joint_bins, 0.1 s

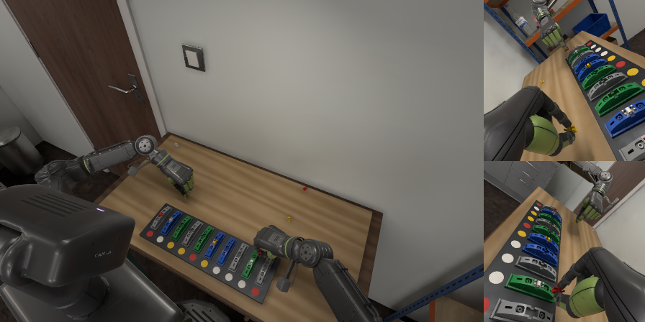R joints 87 62 -102 117 120 -40 -53, 375 -124 95, 1 21 -98, 4 98 21, 0, tips 15 35 125, 16 55 126, 6 45 64, -10 41 57, -22 41 52. L joints 35 66 -37 110 110 -67 -53, 394 220 96, 1 -20 -98, -16 97 -19, 0, tips 15 -36 125, 17 -55 126, 7 -44 64, -10 -42 58, -21 -41 52. Torso joints 383. Base. Camera 78 -280 883, 53 40 -74, 59 -80 -1

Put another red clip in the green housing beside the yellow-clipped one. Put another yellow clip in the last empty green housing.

130 116 122 131 120 139 140 0 128 128 128 128 128 128 128 128 128 128 128 128 128 128 128 121 133 129 138 128 137 131 0 128 128 128 128 128 128 128 128 128 128 128 128 128 128 128 130 128 128 128
